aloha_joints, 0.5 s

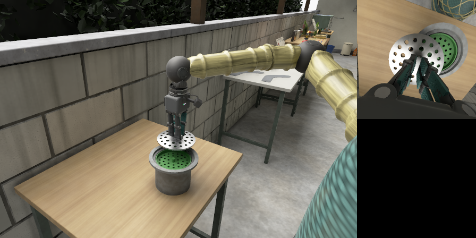R joints 111 49 74 112 -78 -85 -129, 686 -193 185, 0 0 -100, -17 99 0, 13. Torso joints 560. Camera 162 380 622, 60 -67 -44, -73 -68 4
[1.942, 0.854, 1.286, 1.953, -1.353, -1.483, -2.259, 0.11, 0.560]

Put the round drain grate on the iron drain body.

[1.931, 0.802, 1.292, 2.040, -1.356, -1.447, -2.123, 0.00, 0.560]
